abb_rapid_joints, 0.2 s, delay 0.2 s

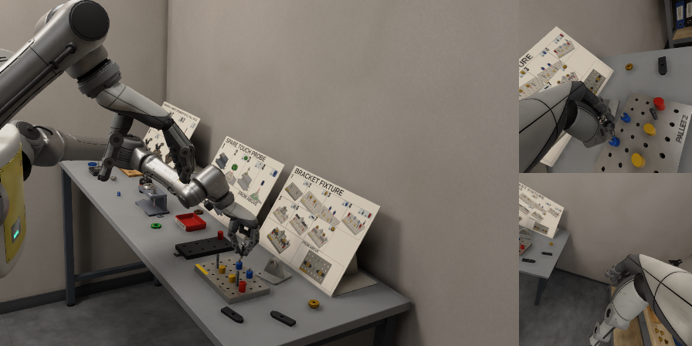R joints 12 110 37 103 -72 96 -153, 400 -396 541, 0 0 -100, 100 0 0, 104, tips 9 -10 133, 25 112 135, 7 113 135, -11 113 131. L joints 57 57 -66 106 45 -60 57, 704 212 97, -1 1 -100, -97 22 1, 6, tips 17 -38 134, 26 -62 136, 6 -58 134, -11 -46 60. Torso joints 768. Base. Camera 380 -1228 815, 23 92 -31, 97 -22 7
T_ROB_R: MoveAbsJ [11.9,109.7,36.5,103.2,-72.2,95.6,-152.9], vmax, fine, tool0;
T_ROB_R: g_MoveTo 103.7;
T_ROB_R: Set_thumb [8.8,-10.0,133.1];
T_ROB_R: Set_index [24.9,112.3,134.9];
T_ROB_R: Set_middle [6.5,112.7,135.3];
T_ROB_R: Set_ring [-11.4,113.1,131.3];
T_ROB_L: MoveAbsJ [57.2,56.6,-66.3,106.3,44.5,-60.1,57.1], vmax, fine, tool0;
T_ROB_L: g_MoveTo 5.8;
T_ROB_L: Set_thumb [16.5,-38.2,134.1];
T_ROB_L: Set_index [26.3,-62.0,136.1];
T_ROB_L: Set_middle [6.3,-58.4,134.2];
T_ROB_L: Set_ring [-10.8,-45.9,60.2];
Set_torso [767.9];
Set_base [0.0,0.0,0.0];

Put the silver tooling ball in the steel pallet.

T_ROB_R: MoveAbsJ [11.9,109.5,36.6,103.4,-72.3,95.7,-152.7], vmax, fine, tool0;
T_ROB_L: MoveAbsJ [61.4,44.5,-68.9,95.6,42.5,-60.1,57.1], vmax, fine, tool0;
T_ROB_L: g_MoveTo 0.0;
T_ROB_L: Set_thumb [16.5,-51.2,130.1];
T_ROB_L: Set_index [23.8,-51.0,132.2];
T_ROB_L: Set_middle [6.9,-55.6,133.0];
Set_torso [769.0];
